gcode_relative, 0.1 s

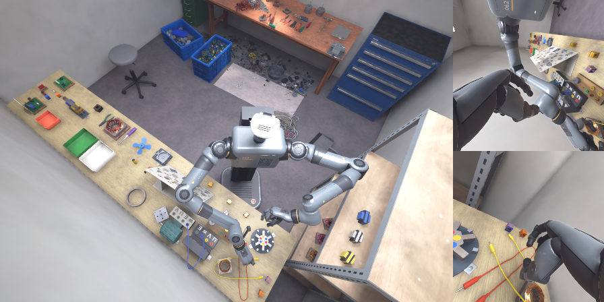R 621 -45 152, 16 2 -99, 84 51 15, 13, tips 17 25 108, 26 67 109, 6 44 75, -13 40 66. L 459 33 424, 50 -56 -66, 65 74 -14, 8, tips 23 -32 124, 26 -72 125, 6 -40 65, -13 -37 59. Base. Camera 590 -193 1517, -43 2 -90, -1 100 2

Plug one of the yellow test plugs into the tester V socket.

T1 G91 G1 X3.7 Y12.2 Z-11.2 A0.1 B1.5 C-4.0 S13.7
T2 G91 G1 X-3.0 Y13.1 Z2.5 A0.8 B-0.4 C1.6 S7.7
